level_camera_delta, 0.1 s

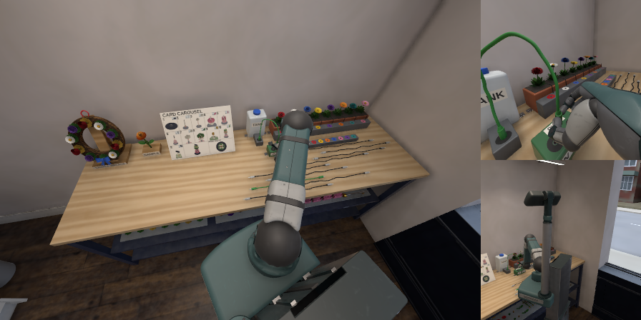R 232 805 773, -33 65 68, 83 -15 54, 3, tips 20 33 108, 19 57 107, 6 45 63. Base. Head -30 52. Camera 900, 0 78 62, 100 0 0

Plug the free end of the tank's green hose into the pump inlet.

R490507502504503510497t501515492i503486491m500500501 B500500500 E501500
